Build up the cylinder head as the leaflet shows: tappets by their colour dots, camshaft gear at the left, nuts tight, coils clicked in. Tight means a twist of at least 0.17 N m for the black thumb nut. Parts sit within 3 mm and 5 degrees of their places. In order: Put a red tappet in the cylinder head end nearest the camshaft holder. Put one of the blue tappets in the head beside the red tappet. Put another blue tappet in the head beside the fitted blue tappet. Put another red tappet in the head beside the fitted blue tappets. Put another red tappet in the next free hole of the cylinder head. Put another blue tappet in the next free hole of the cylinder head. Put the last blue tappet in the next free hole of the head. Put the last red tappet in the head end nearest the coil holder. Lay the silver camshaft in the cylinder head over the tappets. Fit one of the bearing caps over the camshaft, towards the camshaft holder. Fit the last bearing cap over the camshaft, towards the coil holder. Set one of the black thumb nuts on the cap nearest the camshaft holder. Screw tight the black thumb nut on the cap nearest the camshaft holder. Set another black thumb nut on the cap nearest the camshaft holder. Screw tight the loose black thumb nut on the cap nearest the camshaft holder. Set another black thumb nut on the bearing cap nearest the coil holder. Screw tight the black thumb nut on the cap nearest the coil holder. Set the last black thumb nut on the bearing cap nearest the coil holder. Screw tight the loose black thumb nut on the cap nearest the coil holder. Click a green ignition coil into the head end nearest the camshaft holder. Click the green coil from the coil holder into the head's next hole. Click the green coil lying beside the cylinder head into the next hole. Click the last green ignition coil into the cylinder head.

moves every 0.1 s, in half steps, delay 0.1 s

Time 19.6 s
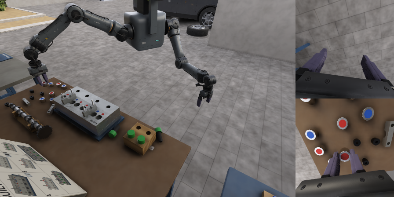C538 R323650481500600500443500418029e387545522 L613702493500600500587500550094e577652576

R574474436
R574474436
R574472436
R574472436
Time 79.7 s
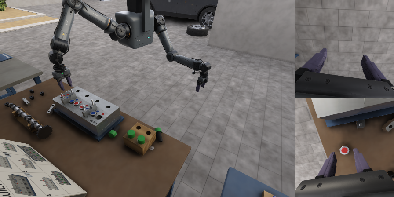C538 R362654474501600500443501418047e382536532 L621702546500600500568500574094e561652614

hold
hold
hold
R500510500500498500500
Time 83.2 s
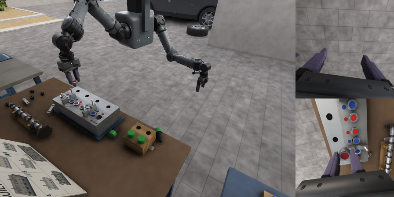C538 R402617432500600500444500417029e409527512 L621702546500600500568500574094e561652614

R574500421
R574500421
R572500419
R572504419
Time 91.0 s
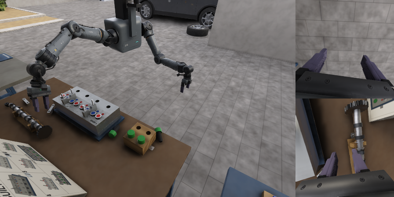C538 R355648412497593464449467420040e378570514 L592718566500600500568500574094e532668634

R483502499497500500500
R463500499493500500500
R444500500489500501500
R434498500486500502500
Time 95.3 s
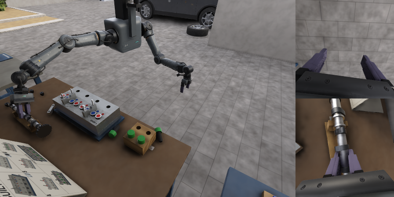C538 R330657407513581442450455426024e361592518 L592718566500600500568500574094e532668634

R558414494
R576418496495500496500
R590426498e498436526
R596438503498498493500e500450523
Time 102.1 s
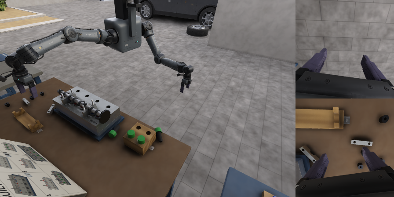C538 R317647445493600495409496541094e369579515 L592718566500600500568500574094e532668634

R441542518505530491500
R452542516503524492500
R470542510501516496500
R489532501500508497500
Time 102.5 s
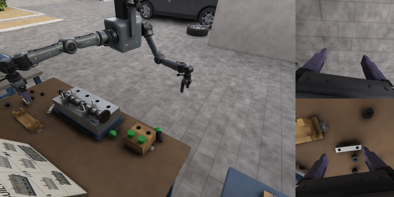C538 R305656449500600499421500561094e364596515 L592718566500600500568500574094e532668634

R497514498
hold
R498500499
hold
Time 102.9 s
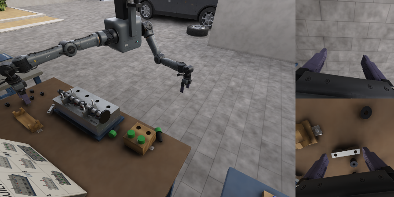C538 R303660449501600500423501564094e362600517 L592718566500600500568500574094e532668634

hold
hold
R501502498
hold
R501500498
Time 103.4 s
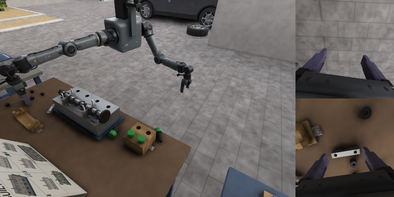C538 R303661449501600499423501564094e362600517 L592718566500600500568500574094e532668634

hold
hold
R499510502
R498520503
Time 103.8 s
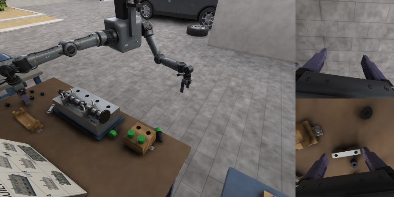C538 R303661449501600499423501564094e362600517 L592718566500600500568500574094e532668634

R499522504
R500518500
R501510498
R500504500
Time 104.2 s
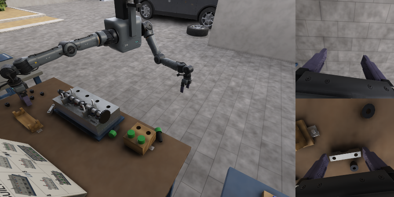C538 R303665449501600499423501564094e362601517 L592718566500600500568500574094e532668634

hold
R500500500500500500460
R500500500502500501460
R500500500500500500460
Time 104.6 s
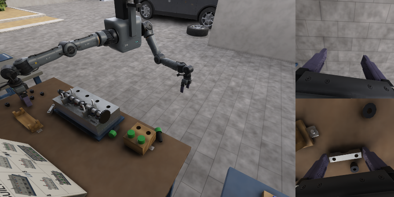C538 R303665449501600499423501564094e362601517 L592718566500600500568500574094e532668634

R500500500500500500500
R500500500500500500460
R500500500500500500490
R501496498500498500490
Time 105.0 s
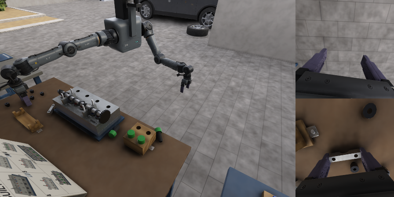C538 R303665449501600500423501564079e362601517 L592718566500600500568500574094e532668634

R510478497500494500490
R522458494500488500500
R540452488500478500500
R557454486502468501500
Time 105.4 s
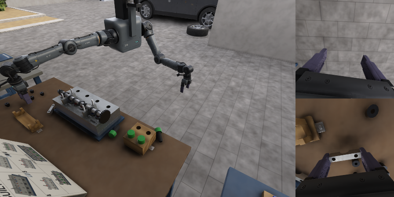C538 R307660448501600499418501558079e363597516 L592718566500600500568500574094e532668634

R565454484502464501500e530434490
R567454486500464500500e528438496
R565456484500462500500
R566456483500462500500
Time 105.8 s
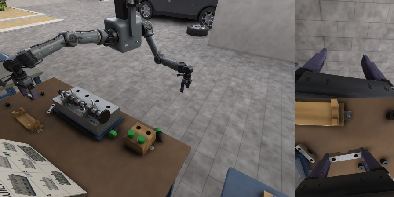C538 R321650445500600499406501534079e370583514 L592718566500600500568500574094e532668634

R566456483500464500500
R566456483500464500500
R566456483501462498500
R566456483501462498500
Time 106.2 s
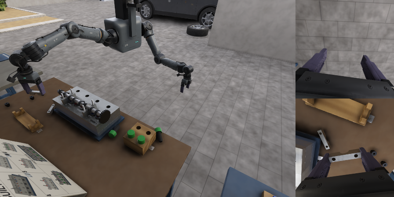C538 R335640441500600499400500505079e376570515 L592718566500600500568500574094e532668634

R566456483500464500500
R566456483500464500500
R566458483500462500500
R566458483500462500500
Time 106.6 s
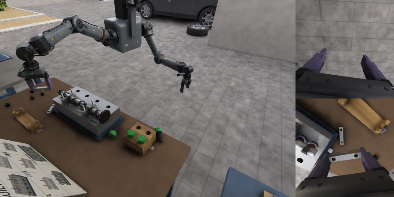C538 R350630437500600500403500477079e383562516 L592718566500600500568500574094e532668634

R566464483500464500500
R566472483500464500500
R566478483500462500500
R566484483500462500500
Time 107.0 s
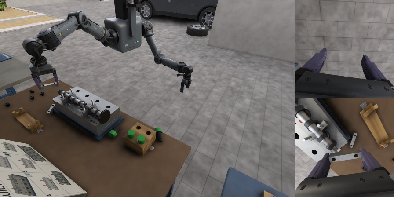C538 R365623433500600500414500450079e391556516 L592718566500600500568500574094e532668634

R565486482498464499500
R565486482500464497500
R562488485501466498500
R558494484500468500500
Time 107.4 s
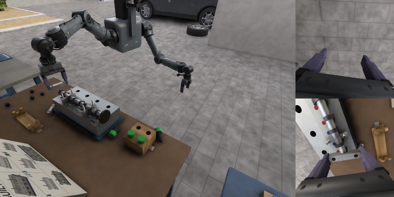C538 R379620430501600500431500427079e398554516 L592718566500600500568500574094e532668634

R541508489500476500500
R525520494500486500500
R512516497498494499500
hold
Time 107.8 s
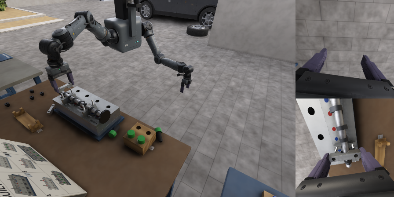C538 R388622428500600500443500418079e402554515 L592718566500600500568500574094e532668634

R500500500
hold
R498502499
R498508499
R498514499502498501500
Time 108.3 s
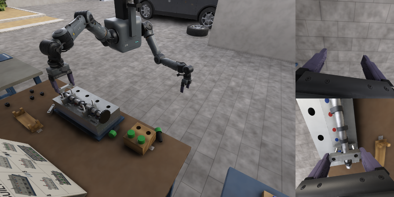C538 R388623428501600499444500417079e402554515 L592718566500600500568500574094e532668634

R500516500
R500516500
hold
hold
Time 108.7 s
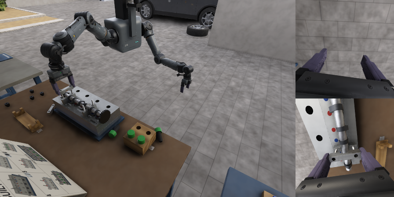C538 R388626427500600500444500417079e402555514 L592718566500600500568500574094e532668634

R500500500
hold
R500502500
R500514500
R499528502
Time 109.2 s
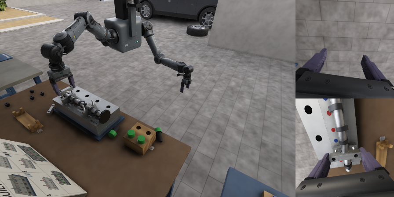C538 R388627427500600500444500417079e402555514 L592718566500600500568500574094e532668634

R499532502
R498528499
R500516500
hold
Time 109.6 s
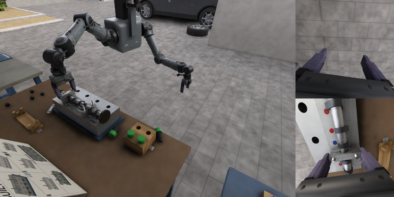C538 R388633427500600500444500417079e401557513 L592718566500600500568500574094e532668634

R500500500
hold
R500500500500500500510
hold
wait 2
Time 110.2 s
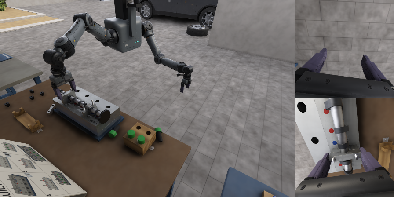C538 R388633427500600500444500417083e401557513 L592718566500600500568500574094e532668634

hold
hold
R500496500500500500505
R500476500
R494456501498498499500
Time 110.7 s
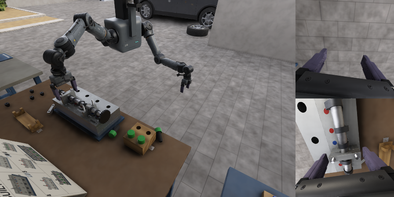C538 R388633428500600500444500417094e401557513 L592718566500600500568500574094e532668634

R476454502496488495500
R455466503496478489500
R442488506494472485500
R438506508492468484500
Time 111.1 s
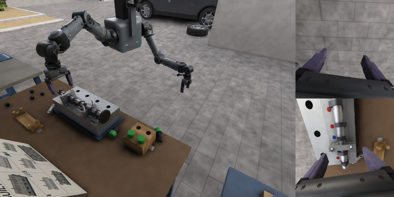C538 R383624428505600498452501412094e397554516 L592718566500600500568500574094e532668634

R435514508492468484500
R435520508495468484500
R441538508495470484500
R444558507497472485500
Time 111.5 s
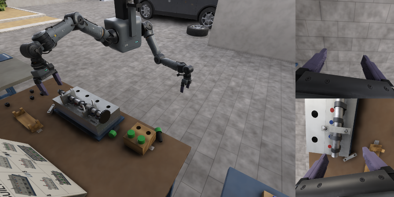C538 R368627430518598496475501403094e384559518 L592718566500600500568500574094e532668634

R448578508498474486500
R457592507499478489500
R464594505499480489500
R469586504500484490500
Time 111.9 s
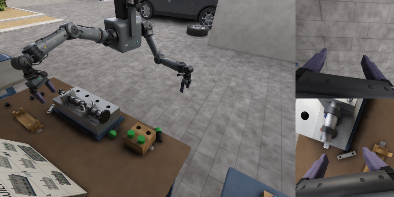C538 R357643431529596499495500400094e373574515 L592718566500600500568500574094e532668634

R476570504499490494500
R489548501
R497524498498498499500
R500508497
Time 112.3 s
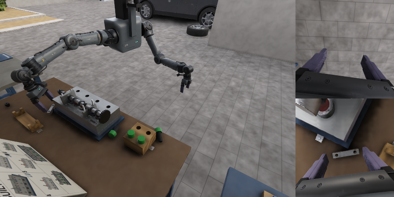C538 R352659432534594501503500400094e370589513 L592718566500600500568500574094e532668634

hold
R500500500
R500502500
R500512500
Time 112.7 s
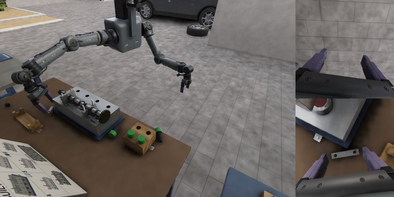C538 R352660432534594501504500400094e370590512 L592718566500600500568500574094e532668634

R500522500
R500524500
R499520502
R500512500
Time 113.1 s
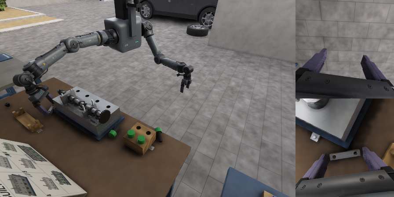C538 R352664432534594501504500400094e370593512 L592718566500600500568500574094e532668634

hold
hold
R500500500500500500460
R499500502500500500460
R499500502500500500460
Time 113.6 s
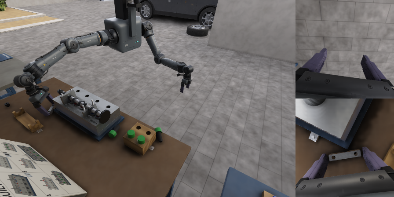C538 R352665432534594501504500400094e370593512 L592718566500600500568500574094e532668634

hold
R501500498500500500460
R501500498500500500490
R500496500502500501490
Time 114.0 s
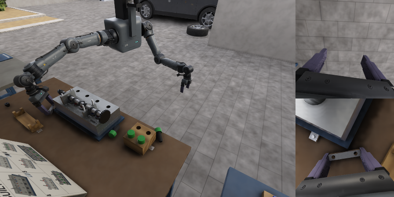C538 R352665432534594501504500400079e369593512 L592718566500600500568500574094e532668634

R500478500502500501490
R504454498
R508428496500502500500
R512412494500504500500
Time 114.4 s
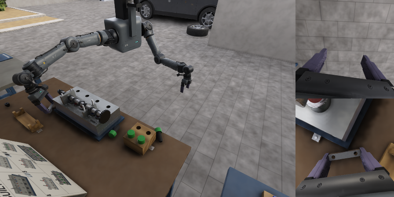C538 R352660432534594501504500400079e370591512 L592718566500600500568500574094e532668634

R519406492500506500500e516444505
R527404491500506500500e522446501
R538408486500508500500
R547416481500512500500
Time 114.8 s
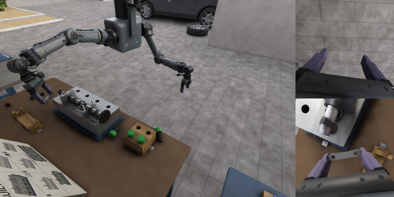C538 R357640430534594500499500400079e373579513 L592718566500600500568500574094e532668634

R562428475501516498500
R576440470501518498500
R585460465500520500500
R592476462500522500500
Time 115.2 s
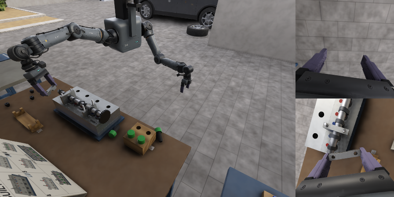C538 R370623425534594496488500401079e380571513 L592718566500600500568500574094e532668634

R594488464500524500500
R594492464498524499500
R595494462498524499500
R595494462500524500500
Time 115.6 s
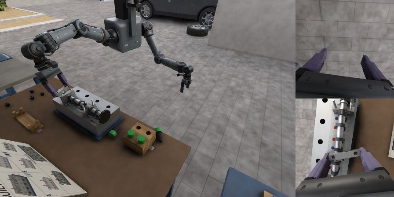C538 R390620417532594490470500404079e389567511 L592718566500600500568500574094e532668634

R595494462500524500500
R592496462498524499500
R585498465498522499500e560530478
R578502467500520500500
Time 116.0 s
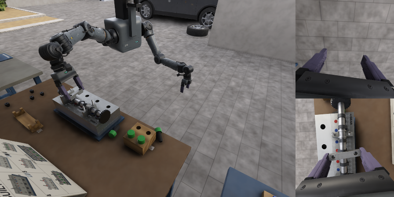C538 R412619408530594484453500412079e401569507 L592718566500600500568500574094e532668634

R554516476500514500500
R528526484
R509518492498502499500
hold
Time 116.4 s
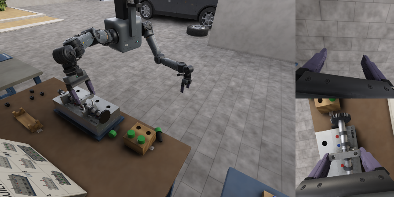C538 R424622403528594481444500417079e411578503 L592718566500600500568500574094e532668634

hold
hold
R497506500
R497514500502500501500
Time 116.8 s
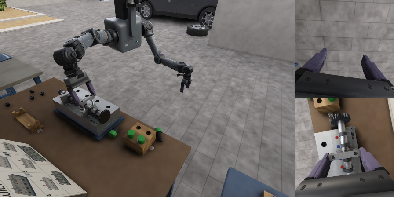C538 R424623403529594481444500417079e410577503 L592718566500600500568500574094e532668634

R497518500
R500516500
R500508500
hold
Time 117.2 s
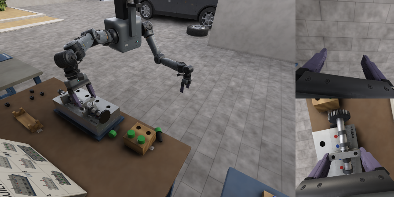C538 R424626403528594481444500417079e410578503 L592718566500600500568500574094e532668634

hold
hold
R500514500
R500528500
